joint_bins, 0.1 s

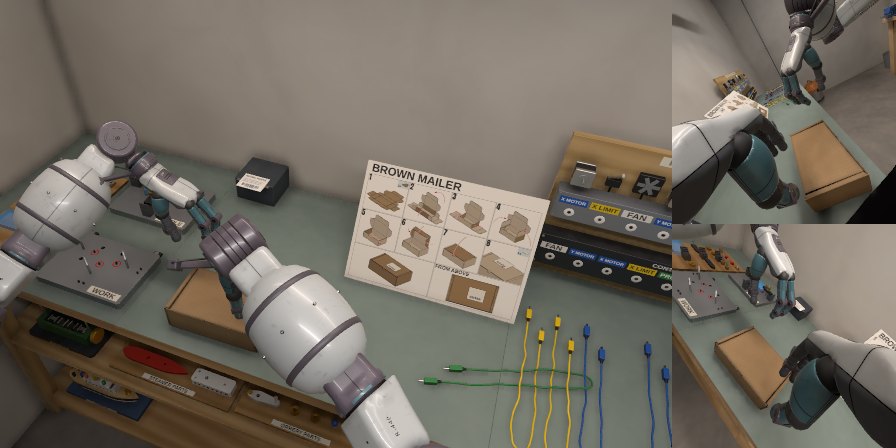R joints 93 41 -64 111 58 -83 42, 715 -77 186, -9 -4 -99, 93 36 -10, 48, tips 21 24 153, 30 92 155, 6 93 155. L joints 81 19 -24 66 82 -96 -55, 841 116 173, -7 -22 -97, -10 97 -21, 60, tips 22 -18 153, 29 -98 155, 5 -98 154. Torso joints 472. Base. Camera 137 -465 1009, 70 24 -68, 35 -94 3

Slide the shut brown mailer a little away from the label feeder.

128 128 128 128 128 128 128 103 128 128 128 128 128 128 128 128 128 127 131 130 130 130 126 128 128 128 128 128 128 128 128 128 128 128 128 128 128 128
